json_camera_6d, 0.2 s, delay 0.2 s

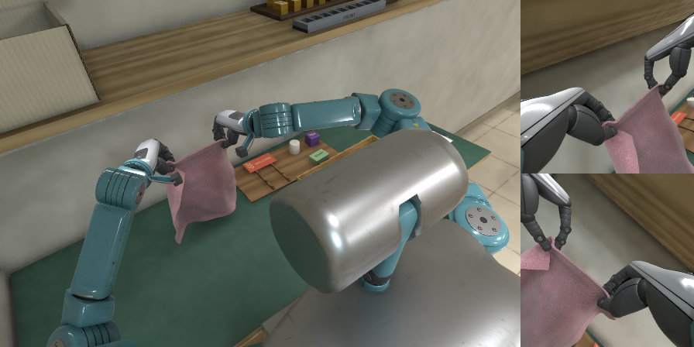R -97 -81 844, -26 50 82, -65 -72 23, 0, tips 17 43 123, 22 57 126, 5 54 124. L -223 -21 785, 23 26 94, 31 89 -32, 1, tips 16 -40 123, 21 -56 125, 4 -56 125. Base. Camera 794, -6 -75 -66
{"right": {"position": [-0.097, -0.081, 0.844], "rotation": [-0.711, 0.476, -0.518, -0.653, -0.721, 0.233], "gripper": 0.000, "thumb": [0.017, 0.043, 0.123], "index": [0.022, 0.057, 0.126], "middle": [0.005, 0.054, 0.124]}, "left": {"position": [-0.223, -0.021, 0.785], "rotation": [0.923, -0.366, -0.122, 0.312, 0.894, -0.322], "gripper": 0.001, "thumb": [0.016, -0.040, 0.123], "index": [0.021, -0.056, 0.125], "middle": [0.004, -0.056, 0.125]}, "base": [0.000, 0.000, 0.000]}

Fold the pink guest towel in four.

{"right": {"position": [-0.097, -0.081, 0.843], "rotation": [-0.711, 0.476, -0.518, -0.653, -0.721, 0.233], "gripper": 0.000, "thumb": [0.017, 0.057, 0.117], "index": [0.020, 0.043, 0.120], "middle": [0.004, 0.052, 0.123]}, "left": {"position": [-0.231, -0.017, 0.781], "rotation": [0.923, -0.365, -0.121, 0.312, 0.894, -0.322], "gripper": 0.000, "thumb": [0.016, -0.044, 0.122], "index": [0.021, -0.051, 0.123], "middle": [0.004, -0.054, 0.124]}, "base": [0.000, 0.000, 0.000]}
